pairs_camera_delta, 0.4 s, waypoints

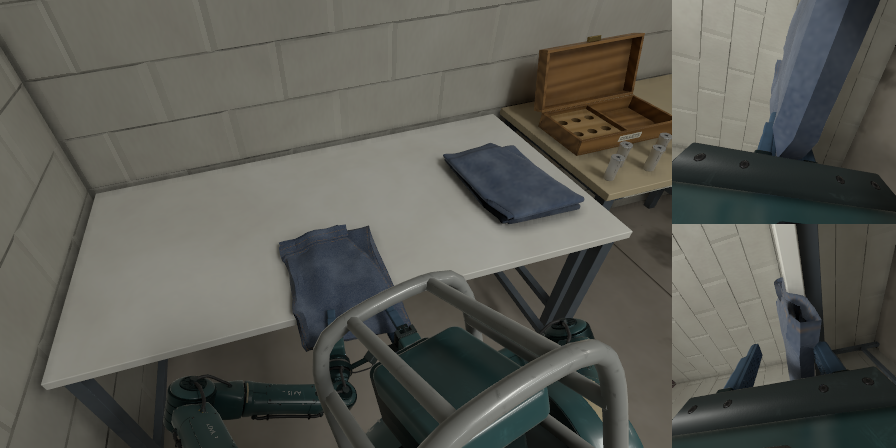R 127 226 1006, -37 -61 70, 6 74 67, 65. L -11 234 1029, -9 -66 75, 9 74 67, 16. Base. Camera 1673, -7 -74 -67

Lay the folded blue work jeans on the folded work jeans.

R: position x=-5 y=-13 z=+15 rotation rx=+0.1 ry=-0.1 rz=+0.0 | L: position x=+0 y=+0 z=+0 rotation rx=-0.1 ry=+0.1 rz=+0.1 grip=-7 | base forward=+0 left=+0 turn_left=+0.0
